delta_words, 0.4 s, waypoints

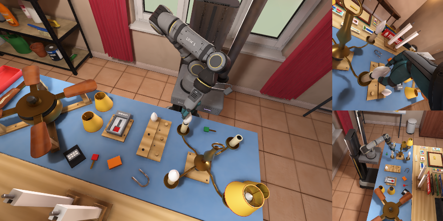R 118 501 317, 0 100 1, -74 1 -67, 20, tips 13 17 104, 13 62 105, 5 36 60. Base. Camera 1511, 5 83 55, 100 -6 0

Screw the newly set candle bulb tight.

R left 1 up 1 tipnear 1 ccw 56t501500500i500500500m500500501 B500500500
